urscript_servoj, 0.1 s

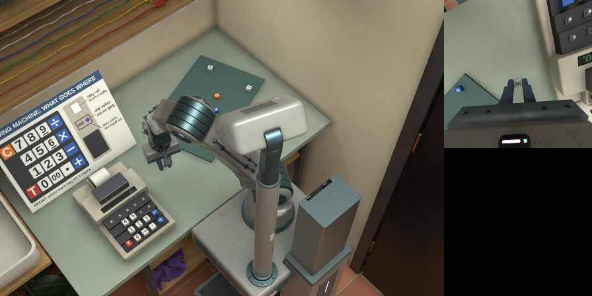R joints -61 28 -46 130 36 35 3, 409 137 82, 0 0 -100, 27 96 0, 18. Torso joints 539. Base. Camera -530 623 1674, 45 -35 -82, -65 -76 -3
servoj([-1.0672, 0.4866, -0.8091, 2.2695, 0.6297, 0.6152, 0.0541])
rq_move(214)
set_torso([0.539])
set_base([0.000, 0.000, 0.0000])

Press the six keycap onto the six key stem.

servoj([-1.2795, 0.5005, -0.9427, 2.2639, 0.6727, 0.6793, 0.5020])
rq_move(235)
set_base([0.000, 0.000, -0.0005])
